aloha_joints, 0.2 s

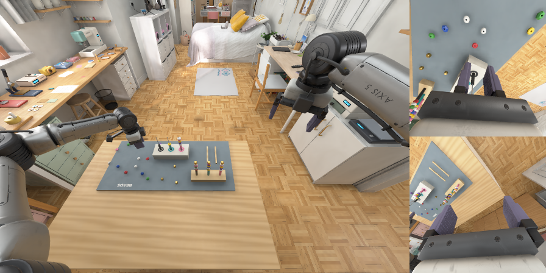R joints 112 5 -97 54 -69 98 -131, 624 -13 431, 0 0 -100, 0 -100 0, 94. L joints 85 84 -99 97 88 -76 -25, 425 561 146, 0 0 -100, 62 78 0, 28. Torso joints 373. Base. Camera 227 41 700, 56 35 -75, 53 -85 0
[1.485, 1.462, -1.733, 1.688, 1.533, -1.325, -0.444, 0.30, 1.947, 0.085, -1.699, 0.936, -1.212, 1.717, -2.288, 1.00, 0.373, 0.000, 0.000, 0.000]

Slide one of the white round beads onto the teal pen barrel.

[1.403, 1.493, -1.767, 1.651, 1.527, -1.210, -0.508, 0.30, 1.948, 0.085, -1.700, 0.934, -1.212, 1.718, -2.289, 1.00, 0.373, 0.000, 0.000, 0.000]
